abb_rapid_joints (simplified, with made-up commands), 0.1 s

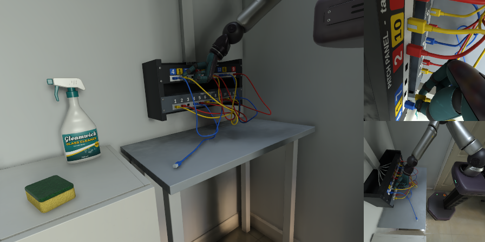R joints 42 65 54 105 129 -9 -31, 600 133 1044, 52 84 -18, -1 -21 -98, 0, tips 14 36 124, 16 56 125, 7 45 62, -10 44 55, -22 42 51. Torso joints 849. Base. Camera -40 586 1031, 82 -53 -20, -56 -83 -8
MoveAbsJ [42.0,65.4,54.2,105.2,128.8,-9.2,-31.1], v10, fine, tool0;
g_MoveTo 0.0;
Set_thumb [14.1,36.0,123.9];
Set_index [16.2,55.7,124.7];
Set_middle [6.6,45.3,62.4];
Set_ring [-10.0,43.7,55.4];
Set_little [-21.9,41.9,50.7];
Set_torso [849.0];
Set_base [0.0,0.0,0.0];

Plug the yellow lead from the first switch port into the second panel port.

MoveAbsJ [42.0,65.5,54.3,105.1,128.9,-9.2,-31.1], v10, fine, tool0;
Set_thumb [17.1,49.0,119.0];
Set_index [18.1,43.7,119.9];
Set_middle [6.5,45.3,62.4];
Set_ring [-10.1,43.5,55.4];
Set_little [-22.2,41.8,51.2];
